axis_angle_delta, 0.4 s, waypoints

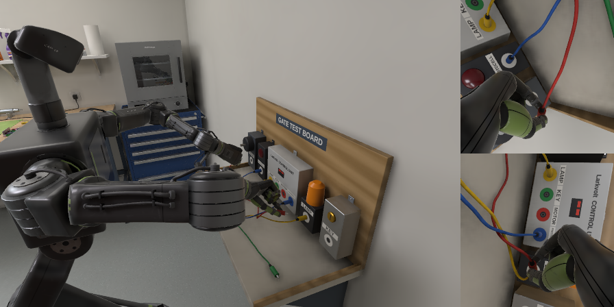R 580 -126 85, 57 -52 -63, 67 74 1, 2, tips 14 34 124, 16 58 126, 7 45 63, -10 43 56, -22 42 51. L 582 271 84, 48 73 -49, -66 66 36, 2, tips 15 -35 124, 16 -58 126, 7 -45 63, -10 -42 56, -22 -42 51. Base. Camera 250 -684 585, 28 86 -42, 94 -33 -4

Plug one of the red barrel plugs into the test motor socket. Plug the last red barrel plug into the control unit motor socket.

right position: 0.8 5.1 0.4; rotation: -0.03 0.03 1.00 15.9; gripper: 0.0; thumb: 0.3 1.7 -0.6; index: 0.3 -1.7 -0.7; middle: 0.0 0.0 0.0; ring: 0.0 0.1 0.0; little: 0.0 0.0 0.0
left position: 0.8 -0.3 0.3; rotation: 0.32 0.33 -0.89 17.1; gripper: 0.0; thumb: 0.2 -1.4 -0.4; index: 0.2 1.2 -0.4; middle: 0.0 0.0 0.0; ring: 0.0 -0.1 -0.1; little: 0.1 0.1 0.1
base: 0.0 0.0 0.0
